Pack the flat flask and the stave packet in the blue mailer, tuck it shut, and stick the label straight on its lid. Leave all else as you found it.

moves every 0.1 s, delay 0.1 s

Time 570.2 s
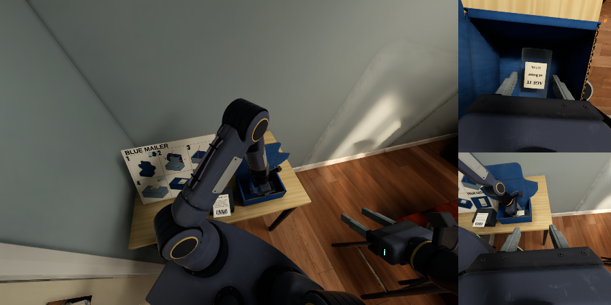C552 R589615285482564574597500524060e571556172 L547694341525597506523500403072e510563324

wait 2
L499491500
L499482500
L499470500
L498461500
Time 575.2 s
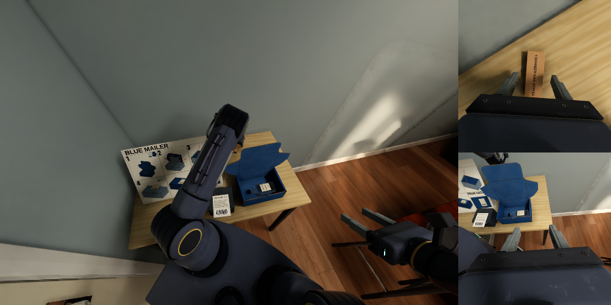C552 R589615285482564574597500524060e571556171 L512691417514593535593500462069e502579342

L500512501
L500505501
hold
hold
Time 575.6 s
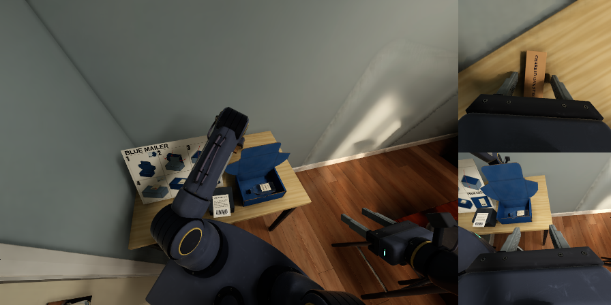C552 R589615285482564574597500524060e571556171 L513695418514593535593500462069e502584344

L499500499500500500460
L499500499500500500460
L499499500500500500460
hold
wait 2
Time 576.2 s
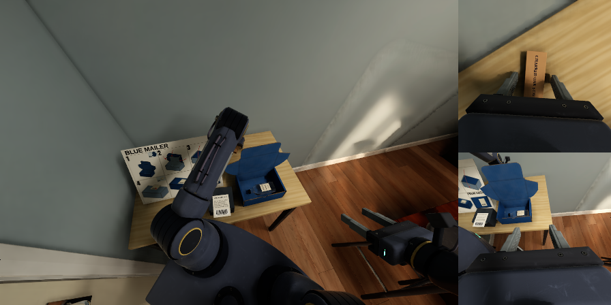C552 R589615285482564574597500524060e571556171 L513695418514593535593500462069e502584344

L499500499500500500460
L499500499500500500460
L499499499500500500461
hold
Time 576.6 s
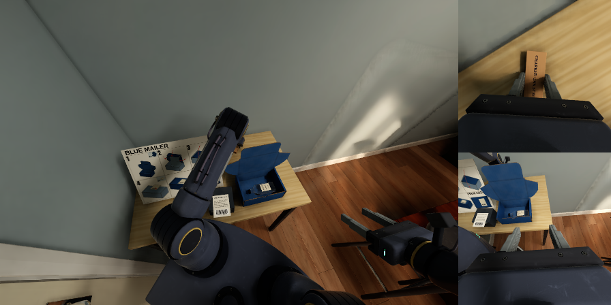C552 R589615285482564574597500524060e571556171 L513695418514593535593500462038e502584344

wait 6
L501499499
hold
hold
L499499500
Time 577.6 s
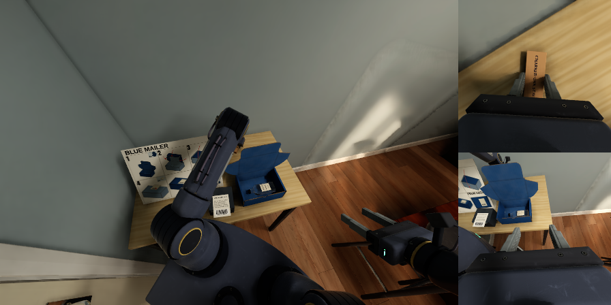C552 R589615285482564574597500524060e571556171 L513695418514593535593500462038e502584343

hold
L499498500
L499491499
L499481500
L499471499501501501500
L499464498501503502500
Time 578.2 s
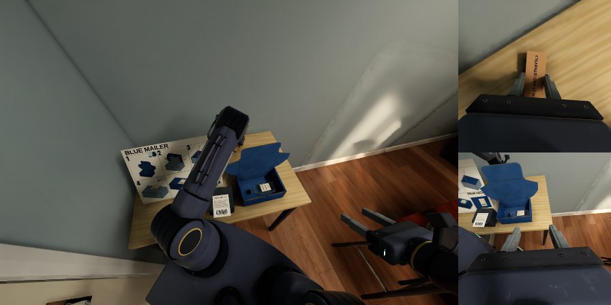C552 R589615285482565574597500524060e571556171 L513693418514593535593500462038e502581342

L498456494503507506500
L498450489504511509500
L500447483504514510500
L500449478503514509500
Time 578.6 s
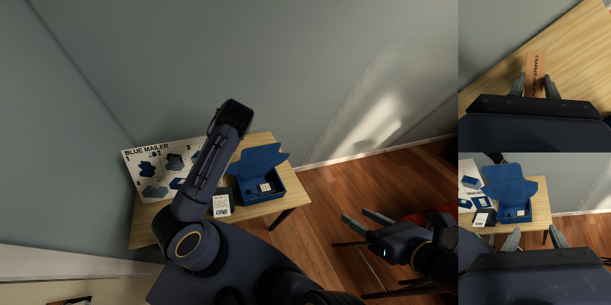C552 R589615285482565574597500524060e571556171 L512674416511592537588509454038e504569333

L501451474503514509500
L502452471503514509500
L504456468502513508500
L505456465501513507500
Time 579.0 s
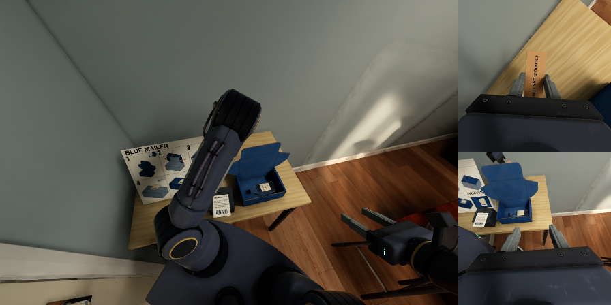C552 R589615285482565574597500524060e571556172 L513653406507591540575522438038e504554318

L505458463500512507500e488473459
L506460462499512506500e486476459
L508461460499512505500e485479459
L509464459499511505500e484482460
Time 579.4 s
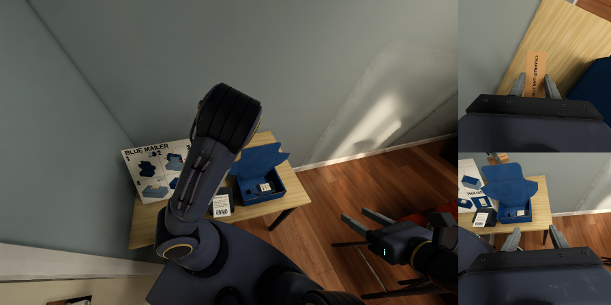C552 R589615285482565574597500524060e571556172 L516635391505591540560529425038e499543300

L511465457498510504500e482484460
L512468455497510503500
L515472454497509502500
L518478453497509502500
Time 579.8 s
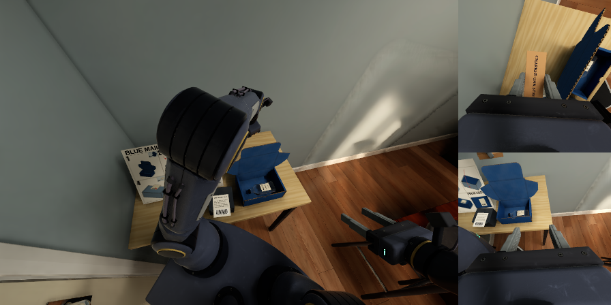C552 R589615285482564574597500524060e571556172 L520621373507593537546530417038e491536284

L523487452496509501500
L526499453496508500500
L528515458496507499500
L528529466495507498500
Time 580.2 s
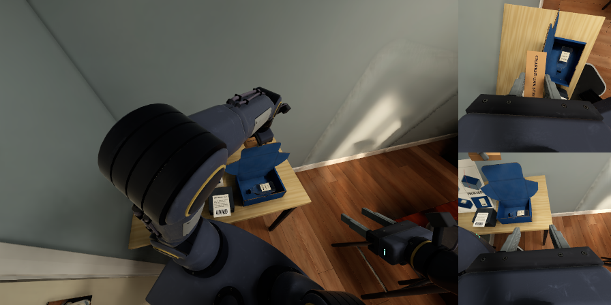C552 R589615285482564574597500524060e571556172 L528615356509594532536527411038e485534272

L525540478495506496500
L521548486494506495500
L517552492494505494500
L514553496495504493500
